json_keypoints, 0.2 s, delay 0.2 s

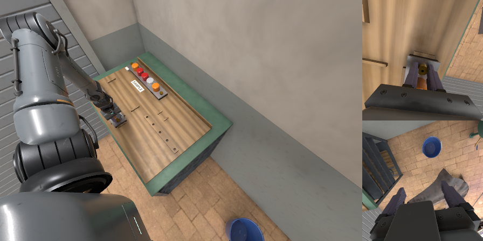R 363 -336 267, 0 0 -100, 0 -100 0, 94. L 105 647 55, 0 0 -100, -99 -15 0, 25. Base. Head 55 61. Camera 197 54 831, 27 40 -87, 82 -57 0
{"right": {"points": [362.7, -336.4, 386.6, 362.7, -279.5, 266.6, 362.7, -393.5, 266.6]}, "left": {"points": [104.7, 647.0, 175.5, 82.5, 643.6, 55.5, 126.8, 650.6, 55.5]}, "base": [0.0, 0.0, 0.000], "head": [0.968, 1.065]}

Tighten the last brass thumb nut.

{"right": {"points": [362.6, -336.5, 386.6, 362.6, -279.5, 266.6, 362.6, -393.5, 266.6]}, "left": {"points": [104.8, 647.2, 175.8, 75.0, 643.8, 55.8, 134.5, 650.7, 55.8]}, "base": [0.0, -0.1, 0.000]}
